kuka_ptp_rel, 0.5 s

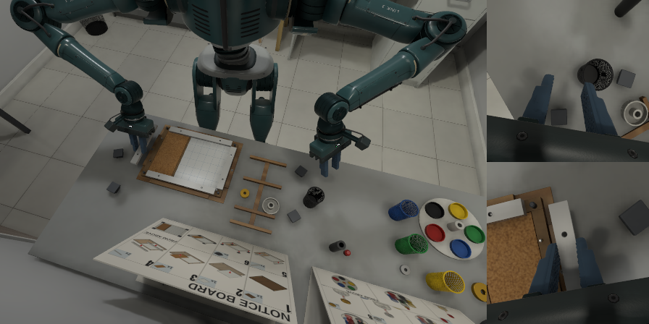R joints 66 74 -109 131 -152 62 89, 350 -301 56, 40 -8 -91, -19 -98 0, 21. L joints 90 69 -108 126 -126 80 103, 414 335 152, 32 27 -91, 64 -77 0, 34. Torso joints 435. Base. Camera 732 98 775, -45 -3 -89, -9 100 1

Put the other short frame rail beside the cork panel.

R: PTP_REL {A1 -0.69, A2 -3.06, A3 0.12, A4 -0.44, A5 -0.74, A6 1.82, A7 2.21}
R: GRIP(0.0)
L: PTP_REL {A1 -0.03, A2 -0.03, A3 -0.01, A4 -0.13, A5 0.03, A6 -0.08, A7 -0.07}
